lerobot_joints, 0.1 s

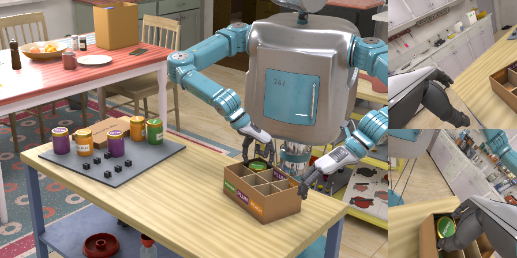R joints 86 23 -93 88 107 -55 -48, 448 7 108, -1 0 -100, -23 97 0, 40, tips 14 9 124, 15 84 126, 6 45 63. L joints 87 44 -81 66 106 -47 -13, 647 244 172, -3 -27 -96, -87 48 -11, 84, tips 15 3 124, 21 -96 125, 4 -96 125. Torso joints 302. Base. Camera 1831 510 854, -81 -43 -40, -47 88 1
{"right_j1.pos": 86.5, "right_j2.pos": 22.9, "right_j3.pos": -93.0, "right_j4.pos": 87.7, "right_j5.pos": 107.3, "right_j6.pos": -54.8, "right_j7.pos": -47.8, "right_grip.pos": 42, "right_thumb_x.pos": 14.3, "right_thumb_y.pos": 9.2, "right_thumb_z.pos": 124.4, "right_index_x.pos": 14.6, "right_index_y.pos": 83.6, "right_index_z.pos": 125.6, "right_middle_x.pos": 6.3, "right_middle_y.pos": 44.6, "right_middle_z.pos": 62.6, "left_j1.pos": 86.6, "left_j2.pos": 44.3, "left_j3.pos": -81.5, "left_j4.pos": 65.6, "left_j5.pos": 105.6, "left_j6.pos": -47.4, "left_j7.pos": -13.0, "left_grip.pos": 87, "left_thumb_x.pos": 14.7, "left_thumb_y.pos": 2.7, "left_thumb_z.pos": 124.3, "left_index_x.pos": 21.3, "left_index_y.pos": -95.8, "left_index_z.pos": 125.2, "left_middle_x.pos": 4.3, "left_middle_y.pos": -96.3, "left_middle_z.pos": 125.4, "t1.pos": 301.7, "forward.pos": 0.0, "left.pos": 0.0, "turn_left.pos": 0.0}

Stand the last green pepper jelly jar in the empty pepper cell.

{"right_j1.pos": 89.4, "right_j2.pos": 28.1, "right_j3.pos": -92.1, "right_j4.pos": 94.1, "right_j5.pos": 107.5, "right_j6.pos": -55.5, "right_j7.pos": -43.6, "right_grip.pos": 52, "right_thumb_x.pos": 14.3, "right_thumb_y.pos": 3.0, "right_thumb_z.pos": 124.4, "right_index_x.pos": 14.6, "right_index_y.pos": 90.6, "right_index_z.pos": 125.6, "right_middle_x.pos": 6.3, "right_middle_y.pos": 44.0, "right_middle_z.pos": 68.9, "left_j1.pos": 86.6, "left_j2.pos": 44.4, "left_j3.pos": -81.5, "left_j4.pos": 65.8, "left_j5.pos": 105.5, "left_j6.pos": -47.4, "left_j7.pos": -12.9, "left_grip.pos": 87, "left_thumb_x.pos": 14.8, "left_thumb_y.pos": 2.6, "left_thumb_z.pos": 124.4, "left_index_x.pos": 21.2, "left_index_y.pos": -96.0, "left_index_z.pos": 125.2, "left_middle_x.pos": 4.6, "left_middle_y.pos": -96.4, "left_middle_z.pos": 125.3, "t1.pos": 301.6, "forward.pos": 0.2, "left.pos": 0.1, "turn_left.pos": 0.0}
